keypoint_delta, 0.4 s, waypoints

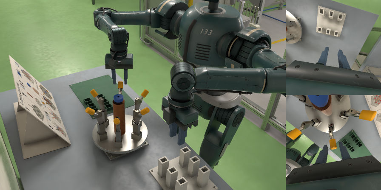R -91 668 1060, 0 100 1, -100 0 -1, 36. L 108 603 646, 1 100 -1, 51 -1 -86, 31. Base. Camera 895, 1 57 82, 100 -1 0

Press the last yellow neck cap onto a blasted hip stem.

R463449555523500487477500512 L500500500 B500500500
